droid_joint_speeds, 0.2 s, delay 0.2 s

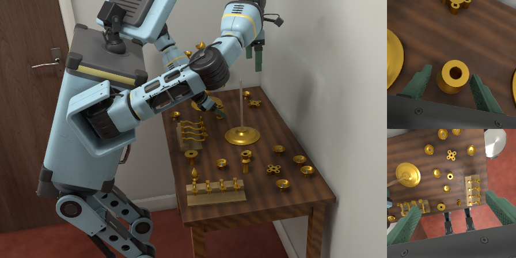R joints 134 8 -78 59 -80 113 -125, 552 -57 464, 0 0 -100, 0 -100 0, 110. L joints -56 123 29 110 9 -45 122, 509 417 34, 65 17 -74, 25 -97 -1, 66. Torso joints 432. Base. Camera 178 -1474 1055, 9 86 -50, 99 -15 -8

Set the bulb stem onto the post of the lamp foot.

[0.00, 0.00, 0.00, 0.00, 0.00, 0.00, 0.00, 0.00, 0.00, 0.00, 0.00, -0.01, 0.00, 0.00, 0.01, 0.76, 0.000, 0.000, 0.000, 0.00]
